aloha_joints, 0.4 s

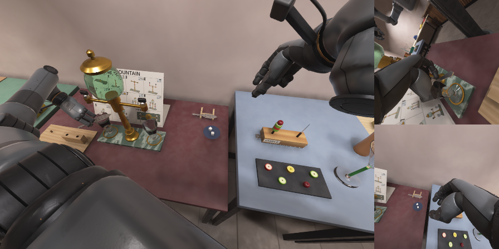R joints 85 55 -51 135 73 -87 99, 445 50 478, -4 31 -95, 100 9 -1, 24, tips 17 26 124, 25 67 125, 6 67 125, -13 41 67. L joints -13 72 20 50 114 -109 -143, 260 666 143, 31 -16 -94, 8 99 -14, 0, tips 17 -35 108, 25 -55 109, 6 -44 75, -13 -40 66. Torso joints 662. Camera 115 40 691, 53 33 -78, 53 -85 0
[-0.224, 1.251, 0.347, 0.867, 1.992, -1.909, -2.496, 0.00, 0.017, -0.035, 0.108, 0.025, -0.055, 0.109, 0.006, -0.044, 0.075, -0.013, -0.040, 0.066, 1.478, 0.956, -0.886, 2.352, 1.268, -1.527, 1.725, 0.25, 0.017, 0.026, 0.124, 0.025, 0.067, 0.125, 0.006, 0.067, 0.125, -0.013, 0.041, 0.067, 0.662]

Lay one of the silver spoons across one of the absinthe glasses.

[-0.225, 1.251, 0.347, 0.867, 1.992, -1.909, -2.496, 0.00, 0.018, -0.039, 0.106, 0.024, -0.050, 0.107, 0.006, -0.044, 0.072, -0.013, -0.040, 0.064, 1.478, 0.956, -0.886, 2.352, 1.268, -1.527, 1.725, 0.25, 0.017, 0.026, 0.124, 0.025, 0.067, 0.124, 0.006, 0.068, 0.125, -0.013, 0.041, 0.066, 0.662]
